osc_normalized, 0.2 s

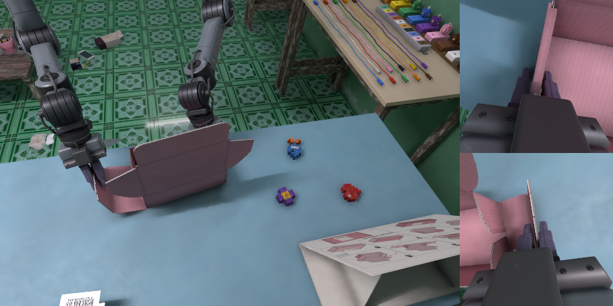R 530 -223 77, 46 2 -89, -8 -99 -7, 14. L 560 104 24, 45 12 -88, -6 -98 -17, 23. Base. Camera 1027 -154 748, -51 33 -79, 48 88 6

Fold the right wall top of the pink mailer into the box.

[0.000, 0.000, 0.000, 0.004, -0.005, 0.000, 0.79, 0.000, 0.000, 0.000, 0.000, 0.000, 0.000, 0.53, 0.000, 0.000, 0.000]
